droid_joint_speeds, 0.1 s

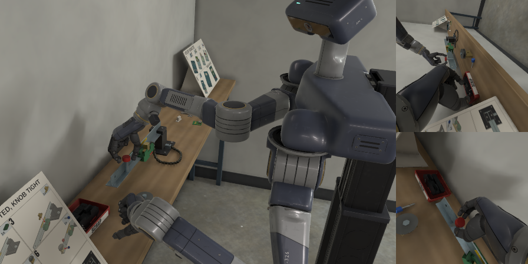R joints -54 91 93 80 -60 -67 -62, 593 -39 135, -1 -1 -100, 88 48 -1, 31, tips 15 24 124, 24 69 125, 6 70 126, -10 41 63, -22 39 56. L joints 90 43 -79 113 80 -67 -95, 468 248 113, 71 1 -71, -4 100 -2, 20, tips 15 -22 124, 15 -71 125, 7 -44 74, -10 -40 66, -21 -39 59. Torso joints 596. Base. Camera 133 860 721, 21 -87 -44, -96 -26 5

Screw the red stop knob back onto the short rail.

[0.76, 0.06, 0.06, -0.87, 0.05, -1.13, -1.60, 0.68, 0.000, 0.000, 0.000, 0.000, 0.000, 0.000, 0.000, 0.000, 0.000, 0.000, 0.000, 0.000, 0.000, 0.000, 0.000, -0.02, 0.04, 0.04, 0.02, 0.03, -0.02, 0.04, 0.79, 0.000, 0.000, 0.000, 0.000, 0.000, 0.000, 0.000, 0.000, 0.000, 0.000, 0.000, 0.000, 0.000, 0.000, 0.000, -0.017, 0.000, 0.000, 0.00]
